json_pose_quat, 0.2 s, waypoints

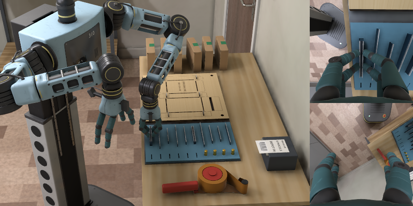R 438 -255 1168, 0 0 -100, 0 100 0, 112, tips 19 -66 131, 19 66 131, -19 66 131, -19 -66 131. L 305 139 839, 0 0 -100, 83 56 0, 2, tips 19 9 129, 19 -9 130, -19 -10 130, -19 9 130. Base. Camera 1151 -1137 2056, -44 69 -57, 85 53 -2
{"right": {"position": [0.438, -0.255, 1.168], "rotation": [0.001, 0.000, -1.000, 0.000], "gripper": 0.112, "thumb": [0.019, -0.066, 0.131], "index": [0.019, 0.066, 0.131], "middle": [-0.019, 0.066, 0.131], "ring": [-0.019, -0.066, 0.131]}, "left": {"position": [0.305, 0.139, 0.839], "rotation": [0.002, -0.467, -0.884, 0.001], "gripper": 0.002, "thumb": [0.019, 0.009, 0.129], "index": [0.019, -0.009, 0.130], "middle": [-0.019, -0.010, 0.130], "ring": [-0.019, 0.009, 0.130]}, "base": [0.000, 0.000, 0.000]}

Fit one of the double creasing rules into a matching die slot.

{"left": {"position": [0.305, 0.161, 0.865], "rotation": [0.002, -0.467, -0.884, 0.002], "gripper": 0.000, "thumb": [0.019, -0.010, 0.119], "index": [0.019, 0.023, 0.109], "middle": [-0.019, 0.020, 0.111], "ring": [-0.019, -0.021, 0.111]}}
